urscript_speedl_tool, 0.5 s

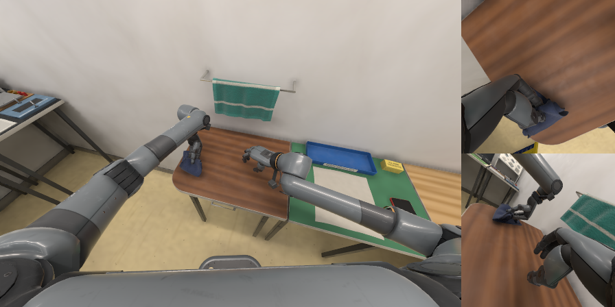R 89 549 377, -20 95 24, -64 -31 70, 39, tips 17 19 124, 26 75 125, 6 75 125, -15 75 121. L -172 596 429, -12 60 -79, -9 -80 -60, 4, tips 14 -32 124, 24 -50 125, 6 -53 124, -13 -49 122. Base. Head -2 52. Camera 1442, 0 78 62, 100 0 0

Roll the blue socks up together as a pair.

speedl(in_tool([0.000, 0.000, 0.000, 0.00, 0.00, 0.00]), a=5) # right
rq_move(151) # right
set_thumb([0.000, 0.000, 0.000]) # right
set_index([0.000, 0.000, 0.000]) # right
set_middle([0.000, 0.000, 0.000]) # right
set_ring([0.000, 0.000, 0.000]) # right
speedl(in_tool([0.009, -0.032, -0.038, 0.16, 0.00, -0.01]), a=5) # left
rq_move(219) # left
set_thumb([-0.011, 0.088, 0.044]) # left
set_index([0.005, -0.070, 0.027]) # left
set_middle([0.000, -0.041, 0.012]) # left
set_ring([-0.003, -0.029, 0.002]) # left
set_base([0.000, 0.000, 0.000])
set_head([0.00, 0.00])
